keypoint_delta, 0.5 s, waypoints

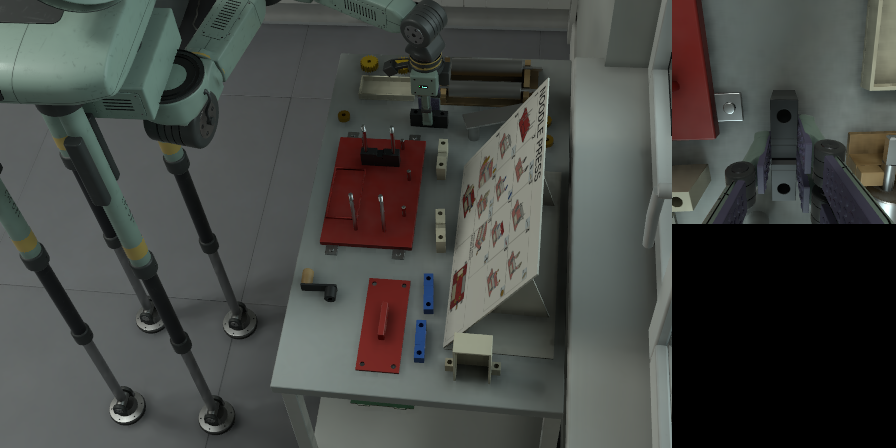R 29 1524 1405, 0 100 0, 19 0 98, 18. Base. Camera 1560, -9 80 59, 99 11 0

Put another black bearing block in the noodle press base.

R501471500499501508496501491 B500499500
